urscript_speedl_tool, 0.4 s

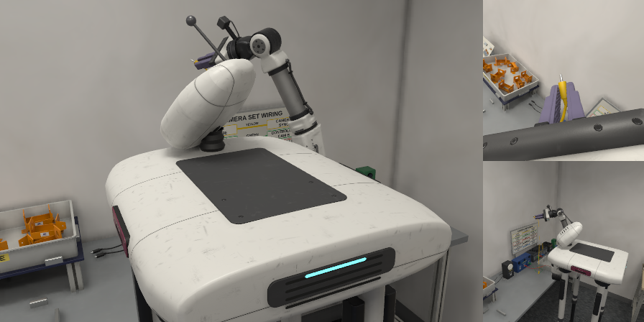R -119 129 1263, -80 25 55, 36 -53 77, 11. Base. Camera 838, -1 32 95, 100 3 0

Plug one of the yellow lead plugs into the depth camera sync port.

speedl(in_tool([0.000, 0.000, 0.000, 0.00, 0.00, 0.00]), a=5)
rq_move(255)
set_base([0.000, 0.000, 0.000])
